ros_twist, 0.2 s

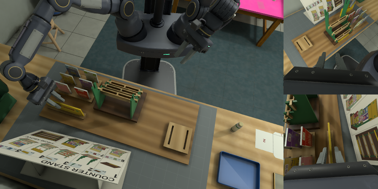R 556 -433 96, 13 50 -86, 96 -26 0, 24. L 410 70 274, 30 -47 -83, -84 -54 0, 31. Base. Camera 914 -93 874, -48 2 -88, -4 100 5

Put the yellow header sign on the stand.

right_twist: {linear: {x: 0.009, y: 0.033, z: -0.064}, angular: {x: 0.00, y: 0.00, z: 0.00}}
right_gripper: {position: 0.024}
left_twist: {linear: {x: 0.000, y: 0.000, z: 0.000}, angular: {x: 0.00, y: 0.00, z: 0.00}}
left_gripper: {position: 0.031}
cmd_vel: {linear: {x: 0.000, y: 0.000}, angular: {z: 0.00}}
